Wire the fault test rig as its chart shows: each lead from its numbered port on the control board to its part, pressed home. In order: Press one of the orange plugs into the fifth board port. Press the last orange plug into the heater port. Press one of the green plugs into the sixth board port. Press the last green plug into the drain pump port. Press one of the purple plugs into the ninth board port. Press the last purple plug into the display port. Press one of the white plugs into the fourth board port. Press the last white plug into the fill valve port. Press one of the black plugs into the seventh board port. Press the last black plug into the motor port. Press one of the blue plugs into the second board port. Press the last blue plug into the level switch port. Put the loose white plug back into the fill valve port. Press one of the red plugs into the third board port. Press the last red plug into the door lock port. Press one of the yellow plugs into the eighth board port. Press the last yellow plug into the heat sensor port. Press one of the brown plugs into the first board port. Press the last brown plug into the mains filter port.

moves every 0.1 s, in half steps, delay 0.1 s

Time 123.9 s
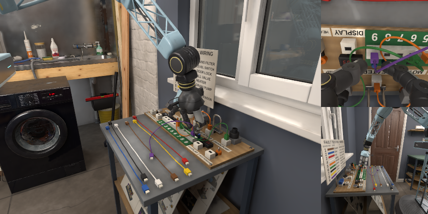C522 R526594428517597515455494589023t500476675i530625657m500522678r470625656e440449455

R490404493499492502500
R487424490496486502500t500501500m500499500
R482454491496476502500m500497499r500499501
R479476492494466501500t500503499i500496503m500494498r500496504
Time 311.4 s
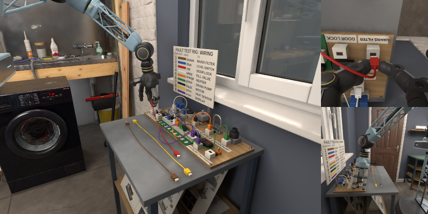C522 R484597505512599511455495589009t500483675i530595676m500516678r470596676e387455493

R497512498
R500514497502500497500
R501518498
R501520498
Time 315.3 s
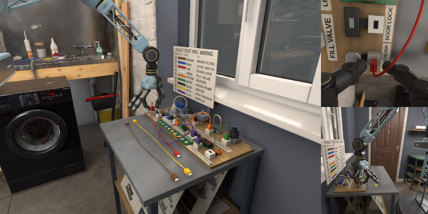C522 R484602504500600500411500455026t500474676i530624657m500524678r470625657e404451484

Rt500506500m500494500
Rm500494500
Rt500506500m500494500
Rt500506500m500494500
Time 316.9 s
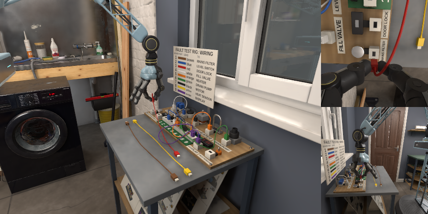C522 R485584502500600500411500455005t500484675i530607669m500513678r470608670e400438480

R546460422498500503500i500492505r500495503e537472463
R556486407498500503500i500491504r500495503
R561494401498500503500
R559506404498500503500
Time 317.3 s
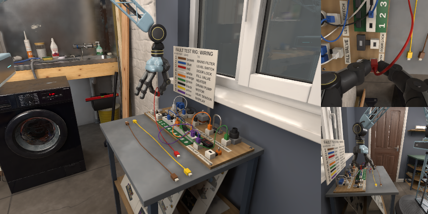C522 R495576485498600499411498455005t500484675i530598675m500513678r470602674e409434472

R554522411499500504500i500498501
R545550429
R531578451499500502500
R516586472
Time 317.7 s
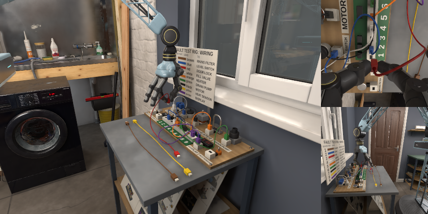C522 R506583469496600499411496455005t500484675i530595676m500513678r470600674e422441468

R507572488
R502542494
R500518497
hold
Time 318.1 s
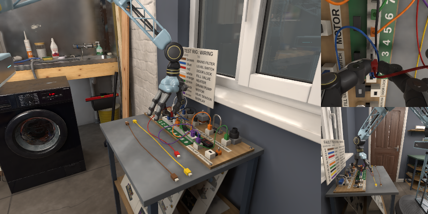C522 R507596466496600498411495455005t500484675i530594676m500513678r470600674e426448468

hold
hold
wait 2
R491502496502500497500
R483502492504502495500
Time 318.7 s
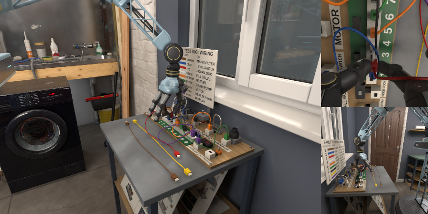C522 R507596466496600498411496455005t500484675i530594676m500513678r470600674e425447468

R483508492
R489512494503500500500
R495512496
hold
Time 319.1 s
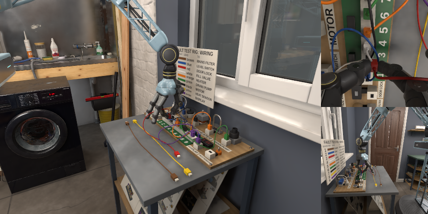C522 R504598465498600500410498456005t500484675i530594676m500513678r470600674e426446467

R498500499
hold
hold
R504504498
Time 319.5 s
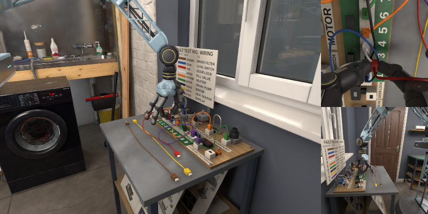C522 R504598464498600501410498456005t500484675i530594676m500513678r470600674e426446467

R510506497
R515506496
R518502499
R520500503
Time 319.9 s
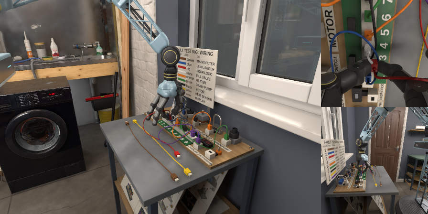C522 R506599464498600500410498456005t500484675i530594676m500513678r470600674e427447467

R520500507
R517502510
R510502513
R502502511
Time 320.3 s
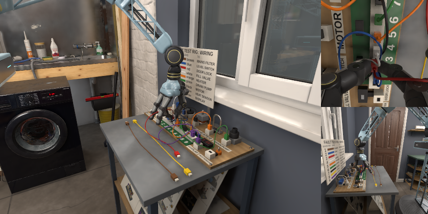C522 R510599465498600500410498456005t500484675i530594676m500513678r470600674e428449467

R494500508e497494500
R490498500e497490498
R488498493e497488498
R490500493e497492498
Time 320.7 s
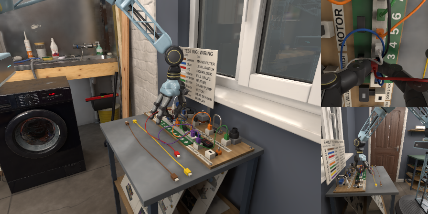C522 R509599466498600500410498456005t500484675i530594676m500513678r470600674e428448467

R495500496e498496499
hold
hold
R500508500
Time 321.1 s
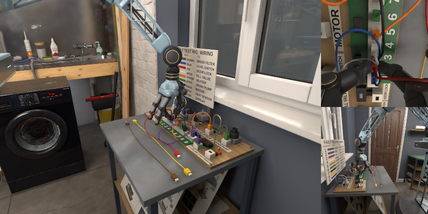C522 R508599466498600501410498456005t500484675i530594676m500513678r470600674e427448467

R500516500
R500514500
hold
hold
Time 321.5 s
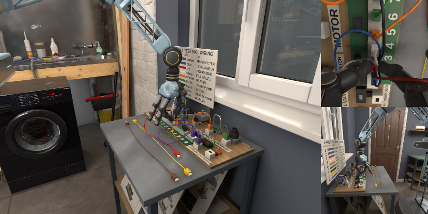C522 R508600466498600501410498456005t500484675i530594676m500513678r470600674e428449467

R500514500
R500518500
R500520500
R500522500
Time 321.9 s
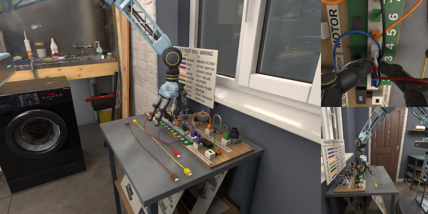C522 R508601466498600501410498456005t500485675i530594676m500513678r470600674e428450467

R500522500
hold
hold
R498506499t500516493m500475488
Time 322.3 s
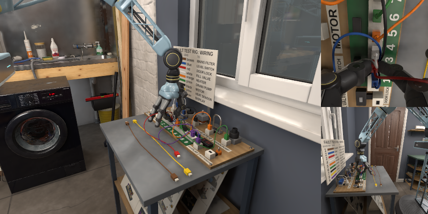C522 R508602466498600501410499456005t500485675i530594676m500513677r470600674e429450467

R498498499t500513495m500478490
R500498500t500509496i500508496m500485493r500506496
R500498500t500499499i500520489m500498498r500517489
Rt500492500i500522487m500508500r500518488
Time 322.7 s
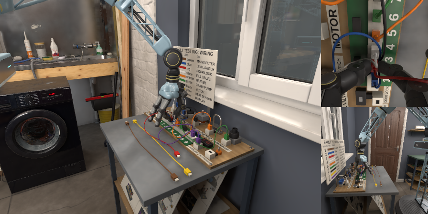C522 R508601466498600501410498456006t500484675i530598675m500514678r470603673e428450467

Rt500492501i500520486m500509501r500515490
Rt500492501i500514489m500509501r500509493
Rt500493501m500507501r500507494
Ri500505496m500502500
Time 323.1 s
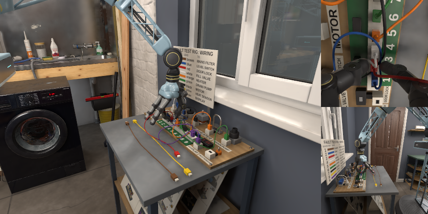C522 R508601466498600500410498456022t500477676i530621659m500522678r470621661e428450467

R500496500m500499500r500503497
R501474498
R501448498
R501418498t500502500r500503497
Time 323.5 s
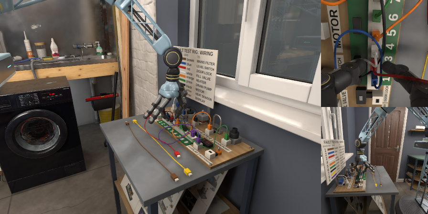C522 R508598466498600501410499456026t500473676i530625657m500522678r470622659e427446466

R501402498m500498500r500503497
R502402491t500501500
R498418479t500504499i500496503m500494498r500501499
R496450452t500502500i500501500m500499500r500503497e493454472
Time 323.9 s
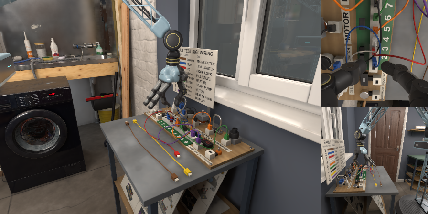C522 R508579464498600501410499456023t500474676i530625657m500521678r470621660e420434464

R495482424498502499500i500501500m500498500e509466467
R493504402t500503499i500497503m500496499r500501499
R489514394500502500500t500501500i500501500m500502500r500505496
R490518390500502500500
